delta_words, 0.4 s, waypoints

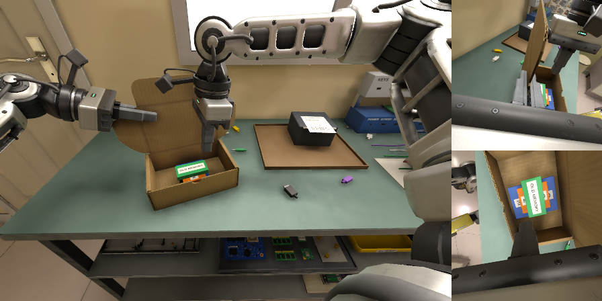R -44 241 326, -14 99 -4, -35 -1 94, 0. L -173 186 372, 88 34 33, 35 0 -93, 2. Base. Head -28 38. Camera 1139, 0 61 79, 100 0 0

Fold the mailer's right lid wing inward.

R right 80 up 20 away 13 tipnear 8 tipleft 20 open 1 L down 1 tipaway 0 close 2 B500500500 E501500
